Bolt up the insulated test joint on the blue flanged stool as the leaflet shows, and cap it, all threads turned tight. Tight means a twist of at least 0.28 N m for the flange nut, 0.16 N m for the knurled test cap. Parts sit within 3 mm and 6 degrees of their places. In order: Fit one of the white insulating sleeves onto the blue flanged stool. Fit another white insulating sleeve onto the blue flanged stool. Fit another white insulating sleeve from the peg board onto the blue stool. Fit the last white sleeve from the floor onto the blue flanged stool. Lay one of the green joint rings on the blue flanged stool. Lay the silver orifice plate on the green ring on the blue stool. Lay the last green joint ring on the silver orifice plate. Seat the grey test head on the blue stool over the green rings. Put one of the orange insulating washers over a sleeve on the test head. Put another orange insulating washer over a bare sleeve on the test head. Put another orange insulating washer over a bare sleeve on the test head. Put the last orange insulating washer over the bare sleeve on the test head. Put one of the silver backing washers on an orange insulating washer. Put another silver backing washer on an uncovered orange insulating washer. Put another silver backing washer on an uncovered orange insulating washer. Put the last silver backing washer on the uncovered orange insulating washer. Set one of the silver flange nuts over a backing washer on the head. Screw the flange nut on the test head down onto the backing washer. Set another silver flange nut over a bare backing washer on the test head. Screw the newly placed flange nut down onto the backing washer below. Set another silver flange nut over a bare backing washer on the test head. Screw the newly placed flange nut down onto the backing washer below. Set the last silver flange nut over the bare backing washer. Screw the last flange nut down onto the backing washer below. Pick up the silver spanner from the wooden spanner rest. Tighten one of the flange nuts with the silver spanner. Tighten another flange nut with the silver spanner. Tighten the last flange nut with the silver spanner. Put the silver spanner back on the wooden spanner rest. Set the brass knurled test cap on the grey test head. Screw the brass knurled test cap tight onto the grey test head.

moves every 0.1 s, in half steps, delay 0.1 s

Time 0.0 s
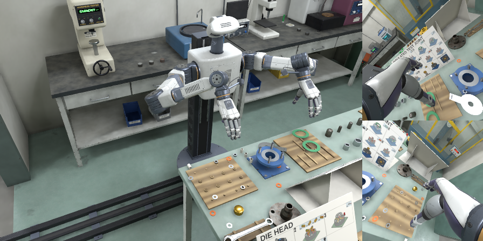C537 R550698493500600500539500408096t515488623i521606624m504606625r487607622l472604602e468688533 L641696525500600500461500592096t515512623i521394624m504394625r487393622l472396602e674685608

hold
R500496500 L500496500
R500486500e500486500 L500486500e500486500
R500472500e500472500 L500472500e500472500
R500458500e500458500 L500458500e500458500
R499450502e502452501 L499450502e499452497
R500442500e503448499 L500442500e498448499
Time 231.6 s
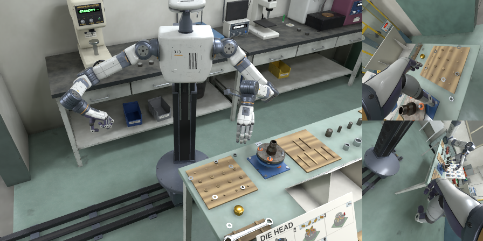C537 R395722526508597476595500532022t516521607i517572608m507544574r490540566l478539560e369691605 L560723510500600501529499596096t515512623i521394624m504394625r487393622l472396602e617715585

B500500425
B500500429
B500500432
B500500436
B500500440
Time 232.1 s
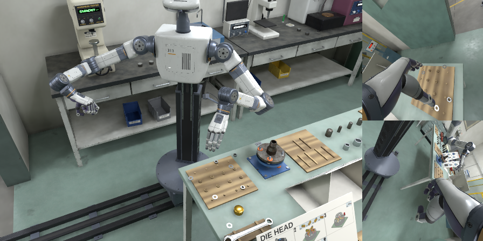C537 R373722554502597475600500509022t516521607i517572608m507544574r490540566l478539560e367691633 L531723501500600500551499586096t515512623i521394624m504394625r487393622l472396602e605715563

B500500445
B500500449
B500500454
B500500459
B500500464
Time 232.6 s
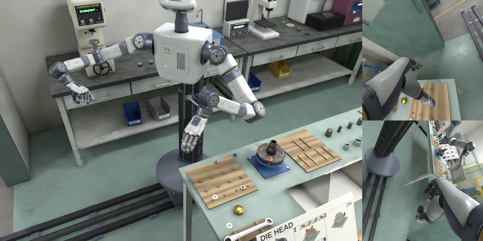C537 R360722582497597475599500489022t516521607i517572608m507544574r490540566l478539560e370691664 L504723498501600500567499574096t515512623i521394624m504394625r487393622l472396602e587715542

B500500470
B500500475
B500500481
B500500486
B500500492
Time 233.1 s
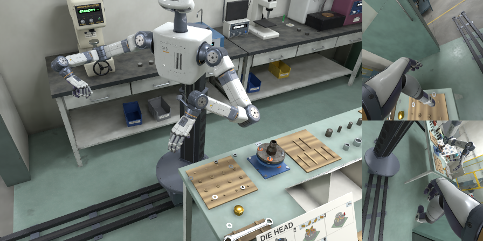C537 R357722594495597475598500481022t516521607i517572608m507544574r490540566l478539560e374691675 L493723498500600500573500569096t515512623i521394624m504394625r487393622l472396602e579715536

hold
hold
hold
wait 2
R500504500 L500502500
R500514500e500514500 L500514500e500514500
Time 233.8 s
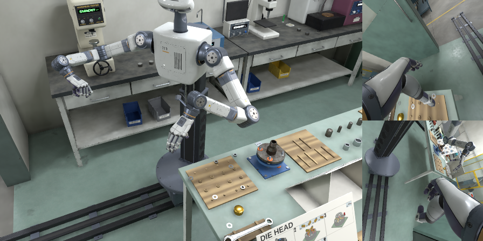C537 R356722595495597475598500481022t516521607i517572608m507544574r490540566l478539560e374691675 L492723499500600500573500568096t515512623i521394624m504394625r487393622l472396602e579715535

R500532500e500532500 L500532500e500532500
R500548500e500546500 L500550500e502546501
R500552500e500550500 L500552500e501550503
R500546500e500546500 L500546500e500546500
R500530500e498536499 L500530500e497536496
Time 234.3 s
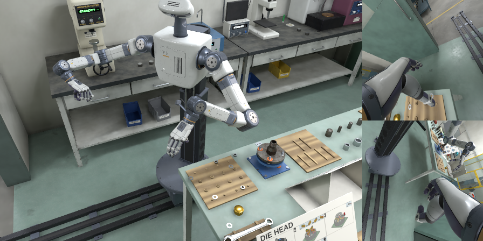C537 R356732595495597475598500480022t516521607i517572608m507544574r490540566l478539560e374701676 L492732498500600500573500568096t515512623i521394624m504394625r487393622l472396602e579725536

hold
hold
hold
hold
hold
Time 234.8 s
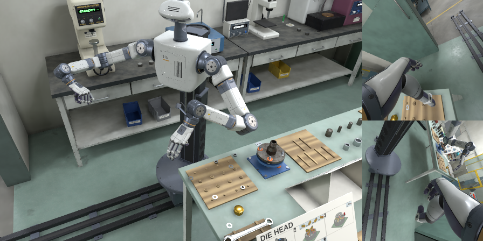C537 R357734595495597475598500481022t516521607i517572608m507544574r490540566l478539560e374703675 L492735499500600500573500568096t515512623i521394624m504394625r487393622l472396602e579727535

hold
Li499500500m500504500
Li498500500m500524497r500516501l500505502
Li496500500m501550480r500543492l502529507
Li495500500m502554456r502561465l506557491
Lm502532457r503546448l507557463
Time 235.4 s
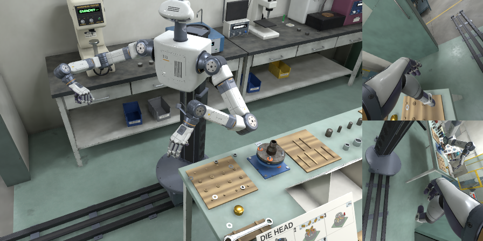C537 R356734595495597475598500481022t516521607i517572608m507544574r490540566l478539560e374703675 L492735498500600500573500568077t515512623i517394624m505445603r488440610l474430608e579727535

Lm501511475l504531455
Ll500507469
Lm500501495l500500490
Lt500499500r500499496l501499495
L510500498
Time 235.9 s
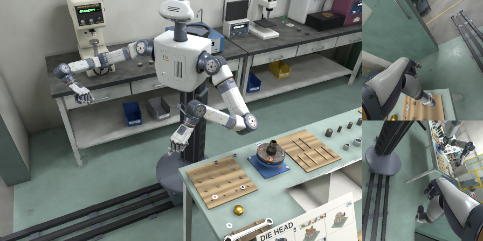C537 R356734595495597475598500481022t516521607i517572608m507544574r490540566l478539560e374703675 L492735498500600500573500568070t515512623i515396624m506456575r490460569l479462561e579727535

L525500494502500501500t500498501i500501500r500500498l500500498
L554500488505498504500r500500499
L581500484505498507500t500496501i500502501
L604500477505496507500t500492502i500502501l500499500
L617500474507496508500t500496501i500499500e583472567
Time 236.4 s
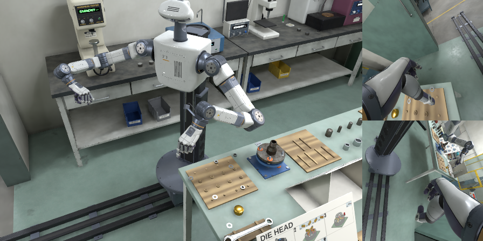C537 R356734595495597475598500480022t516521607i517572608m507544574r490540566l478539560e374703675 L506735495497600503572500569063t515507624i515400626m506456574r490460566l478461559e593722543

L619500473507496508500t500493501i500505501e568482570
L621500474509498509500t500480502i500519503m500500497r500500497l501500498e550494571
L621500474508498506500t500498499i500501499m500500501r499500500l501500500e536500564
L624500477508496506500t500503498i500496498m500500501r500500501
L622502486508496506500t500506498i500496497
